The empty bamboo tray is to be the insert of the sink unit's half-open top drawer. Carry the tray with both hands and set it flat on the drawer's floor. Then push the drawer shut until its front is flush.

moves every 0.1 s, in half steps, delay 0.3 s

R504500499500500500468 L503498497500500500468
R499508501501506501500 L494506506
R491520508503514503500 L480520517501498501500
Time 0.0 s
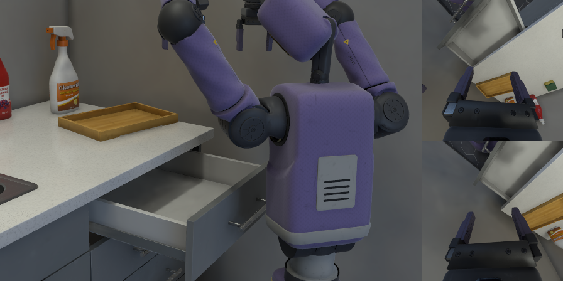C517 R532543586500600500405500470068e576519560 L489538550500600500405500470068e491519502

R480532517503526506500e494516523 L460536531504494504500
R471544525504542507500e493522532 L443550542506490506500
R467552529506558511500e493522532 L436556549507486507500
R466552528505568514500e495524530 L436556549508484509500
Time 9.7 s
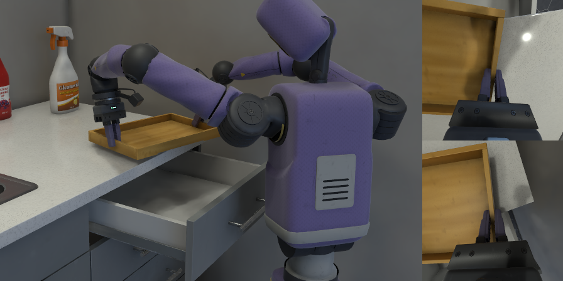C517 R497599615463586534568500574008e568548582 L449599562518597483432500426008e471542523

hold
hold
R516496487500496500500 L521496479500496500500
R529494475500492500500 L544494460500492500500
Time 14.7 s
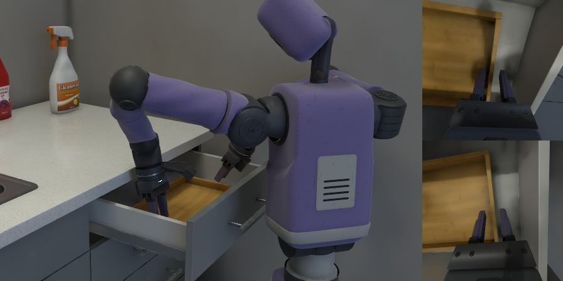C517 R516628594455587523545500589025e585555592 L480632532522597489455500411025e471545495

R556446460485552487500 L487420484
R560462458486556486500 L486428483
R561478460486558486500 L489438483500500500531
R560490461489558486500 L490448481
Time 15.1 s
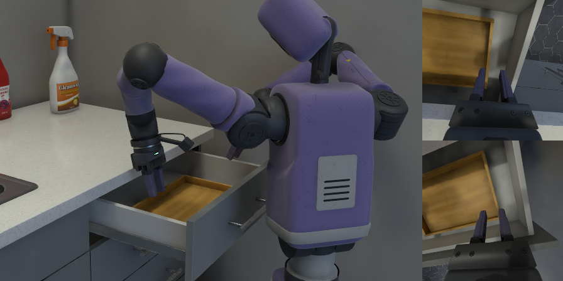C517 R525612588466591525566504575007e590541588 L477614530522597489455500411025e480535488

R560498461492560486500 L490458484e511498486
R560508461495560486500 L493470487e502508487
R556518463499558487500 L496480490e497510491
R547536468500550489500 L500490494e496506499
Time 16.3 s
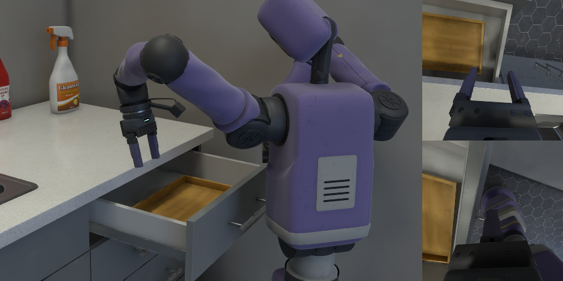C517 R550623571510596526599492493000e579540584 L473598525522597489455501411056e486533481

hold
R500498500 L503498497
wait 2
L504498499
hold
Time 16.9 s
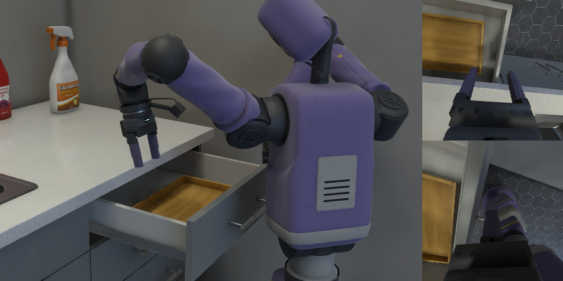C517 R550623571509596526599492493000e579540584 L473598525522597489455501411056e486533481

hold
R489504506
R476508512501500501500
R469510517500500506500
R463510519500500511500
R447514529503502523500
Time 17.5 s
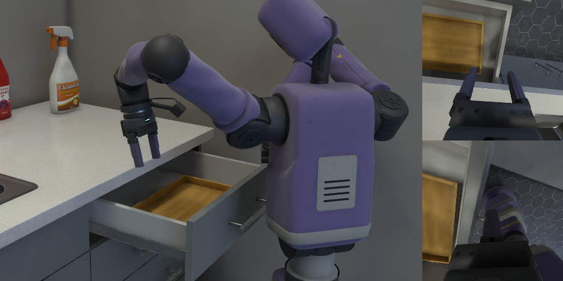C517 R548623572509596527599492493000e577541584 L473597525522597489455501411056e486533481

R434518536504504530500
R430518537501502535500
R432516536501502538500
R436514532501504541500e512544521
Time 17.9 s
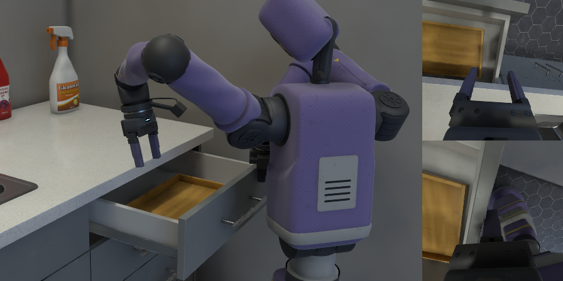C517 R538626577498596528600505492000e576546585 L473597524522597489455501411056e486533482

R439514532499504542500e521562527
R439514532498504541500e529578527 L503498497
R440514530497504540500e525584520
R439514532495502541500e518582510
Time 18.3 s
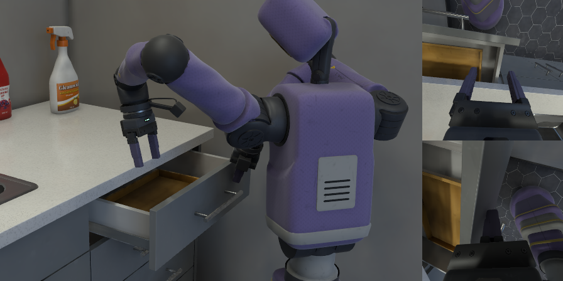C517 R522630585471592528594533489000e578556590 L473597525522597489455501411056e486533481

R436516535497502542500e516582502
R434516536495502541500e504580493
R432516536494500540500e495578483
R432516536495500535500e478566474
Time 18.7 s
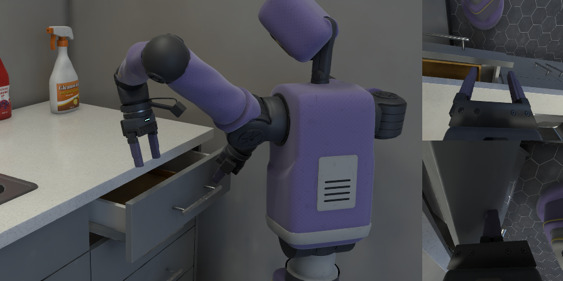C517 R508634593446580526580559486000e582574592 L473597524522597489455501411056e486533481

R437516533495500527500
R453512523498500516500
R472506514
R489498506
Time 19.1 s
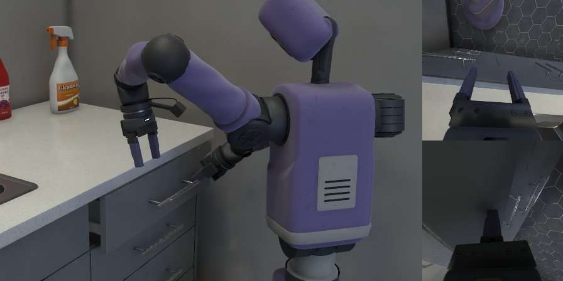C517 R492639601427564523562577482000e577587587 L473597525522597489455500411056e486533481

R500494500
hold
hold
hold
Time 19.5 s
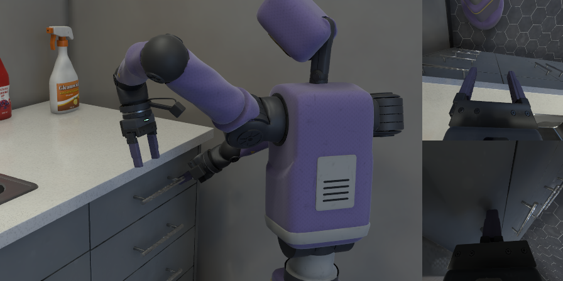C517 R486640605424561523558579482000e573587585 L473598524522597489455500411056e486533481

hold
R506498494
hold
R504498496
hold
R504498496
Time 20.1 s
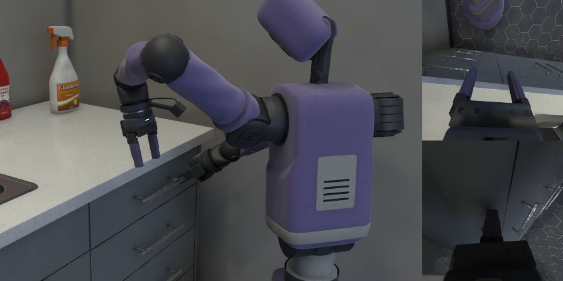C517 R486640604424561523558579482000e573588585 L473597524522597489455501411056e486533481

hold
R513498493
R527498485
R540496475499500501540
R548492472499500501540
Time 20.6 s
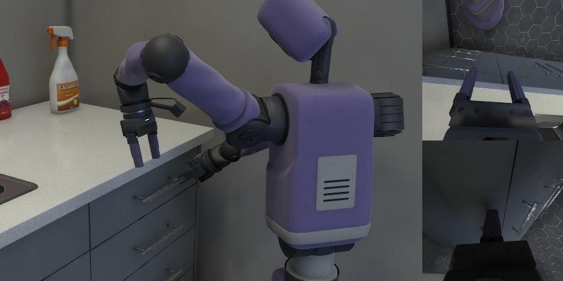C517 R487640604424561523558579482000e574588585 L473597524522597489455501411056e486533481

R546490472500500500540e552522508
R539488474500500500540e541524502
R526492481e527516499
R510496490
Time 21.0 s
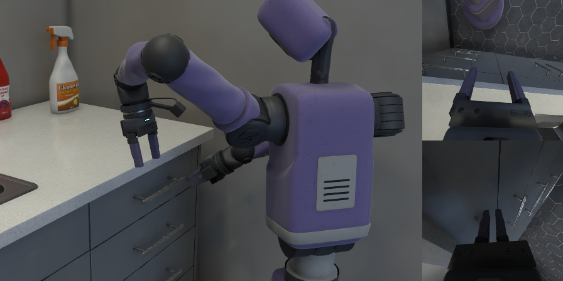C517 R496638599424561523558579482025e586592589 L473597525522597489455501411056e486533481

hold
hold
R504498499
R504498499
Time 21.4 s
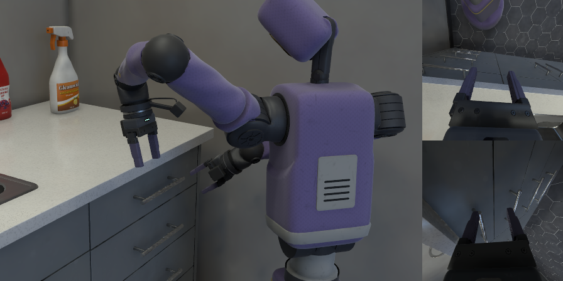C517 R499638596424561523558579481050e590595588 L473598525522597489455501411056e486533481

hold
hold
hold
hold
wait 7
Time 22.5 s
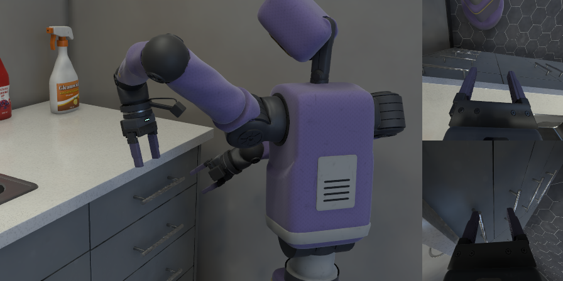C517 R499638596424561523558579481050e590595588 L473597524522597489455501411056e486533481

hold
hold
hold
hold
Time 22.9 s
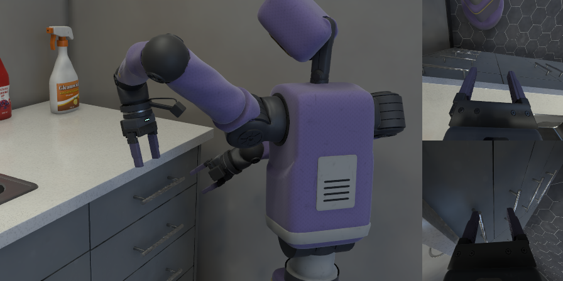C517 R499638596424561523558579481050e590595588 L473597524522597489455501411056e486533481

done
